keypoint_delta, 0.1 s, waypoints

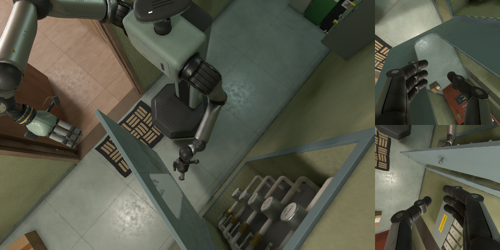R -400 798 122, 51 80 -31, 78 -58 -22, 24, tips 0 -22 144, 23 20 146, 0 20 146, -23 20 146. L -37 1393 3, -17 88 -43, 18 -40 -90, 40, tips 0 29 145, 23 -28 146, 0 -28 147, -23 -28 147. Camera 2250, 1 98 21, 100 -1 0

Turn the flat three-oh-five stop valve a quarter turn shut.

R500500499496503503504498501t500500500i500500500m500500500r500500500 L517434462548476471541498468t500500500i500501500m500500500r500499500
